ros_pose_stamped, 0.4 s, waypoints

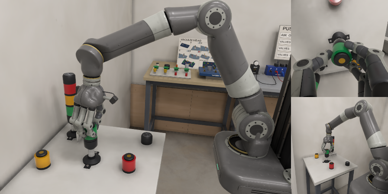R 639 65 144, 6 4 -100, 27 96 5, 45, tips 0 -31 175, 30 20 176, 0 38 179, -30 19 176. Base. Camera 338 769 591, 13 -91 -39, -99 -16 4
pose: {position: {x: 0.6389, y: 0.0654, z: 0.1436}, orientation: {x: 0.136, y: 0.990, z: 0.023, w: 0.029}}
gripper: {position: 0.0450}
thumb: {thumb_x: 0.0000, thumb_y: -0.0307, thumb_z: 0.1751}
index: {index_x: 0.0303, index_y: 0.0202, index_z: 0.1763}
middle: {middle_x: 0.0000, middle_y: 0.0376, middle_z: 0.1791}
ring: {ring_x: -0.0303, ring_y: 0.0189, ring_z: 0.1761}
base: {forward: 0.0000, left: 0.0000, turn_left: 0.000}

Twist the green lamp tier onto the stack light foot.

pose: {position: {x: 0.6371, y: 0.0661, z: 0.1408}, orientation: {x: 0.336, y: 0.941, z: 0.016, w: 0.033}}
gripper: {position: 0.0301}
thumb: {thumb_x: 0.0000, thumb_y: -0.0074, thumb_z: 0.1667}
index: {index_x: 0.0303, index_y: 0.0124, index_z: 0.1737}
middle: {middle_x: 0.0000, middle_y: 0.0123, middle_z: 0.1726}
ring: {ring_x: -0.0303, ring_y: 0.0129, ring_z: 0.1736}
